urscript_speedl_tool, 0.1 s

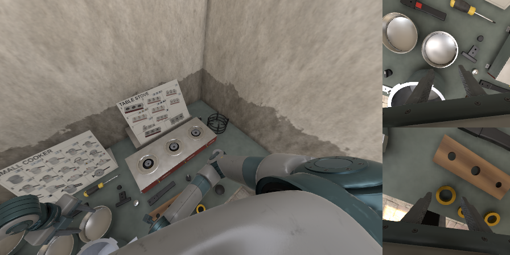R -92 790 -8, 0 100 1, 60 -1 80, 74. L -443 656 29, 0 100 0, 37 0 93, 62. Base. Camera 853, 0 78 62, 100 0 0

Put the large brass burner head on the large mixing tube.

speedl(in_tool([0.000, 0.000, 0.000, 0.00, 0.00, 0.00]), a=5) # right
rq_move(107) # right
speedl(in_tool([0.002, 0.003, 0.001, 0.00, 0.00, 0.00]), a=5) # left
rq_move(131) # left
set_base([0.000, 0.000, 0.00])
